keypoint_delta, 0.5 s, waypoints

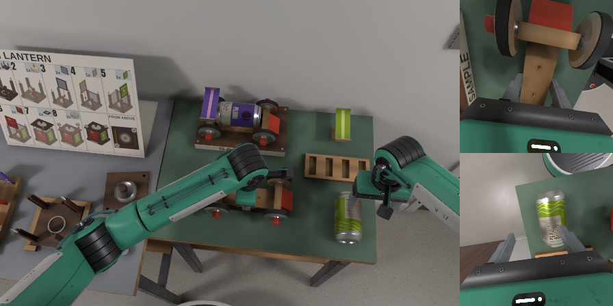R 298 937 285, -2 98 -18, -99 0 13, 84. L 3 997 337, -1 100 0, -12 0 -99, 51. Camera 1046, -4 91 42, 100 4 0

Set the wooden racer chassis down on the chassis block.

R501500500494501500503499499 L499503500501500510499500490
